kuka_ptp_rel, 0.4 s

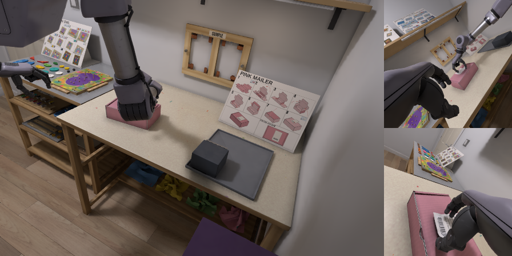R joints 1 11 78 -141 40 139, 500 -187 98, 14 5 -99, 91 39 15, 55, tips 15 6 123, 23 76 126, 5 76 126, -11 40 66, -27 38 60. L joints -25 21 108 -102 49 105, 329 137 217, 25 -34 -91, -53 73 -42, 52, tips 15 -14 125, 23 -80 126, 5 -81 126, -11 -40 66, -27 -38 60. Torso joints 727. Base. Camera -519 -396 676, 82 -9 -56, -3 -99 12

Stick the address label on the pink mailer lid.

R: PTP_REL {A1 6.19, A2 -1.70, A3 -2.68, A4 -11.48, A5 12.66, A6 7.22}
R: GRIP(45.8)
R: SET_thumb({thumb_x 0.3, thumb_y 7.4, thumb_z 0.1})
L: GRIP(51.6)
